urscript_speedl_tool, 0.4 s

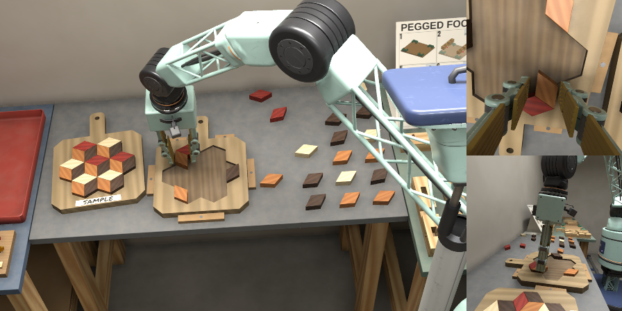R -231 1426 1238, 0 99 12, -100 0 -3, 46. Base. Camera 2285, -5 76 65, 100 6 0

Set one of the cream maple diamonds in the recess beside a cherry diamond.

speedl(in_tool([-0.016, -0.180, -0.036, 0.03, 0.17, 0.43]), a=5)
rq_move(188)
set_base([0.000, 0.000, 0.000])
